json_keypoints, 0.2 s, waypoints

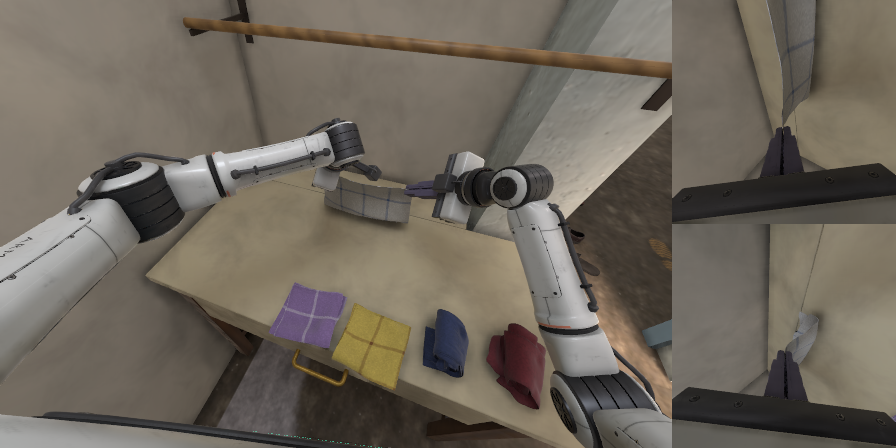R 634 -130 945, 65 42 -64, -75 21 -63, 2. L 696 101 944, 66 26 -71, -75 20 -63, 2. Base. Head 6 49. Camera 148 8 1357, 66 7 -75, 10 -100 0
{"right": {"points": [556.1, -180.5, 1021.2, 642.0, -132.7, 951.5, 625.6, -128.2, 937.8]}, "left": {"points": [616.9, 69.3, 1028.3, 687.7, 102.7, 936.8, 704.1, 98.3, 950.4]}, "base": [0.0, 0.0, 0.000], "head": [0.099, 0.850]}

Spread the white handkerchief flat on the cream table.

{"right": {"points": [515.8, -174.5, 981.7, 600.5, -126.6, 910.9, 585.4, -122.4, 898.4]}, "left": {"points": [576.7, 75.1, 988.8, 647.5, 108.5, 897.4, 662.7, 104.5, 909.8]}}
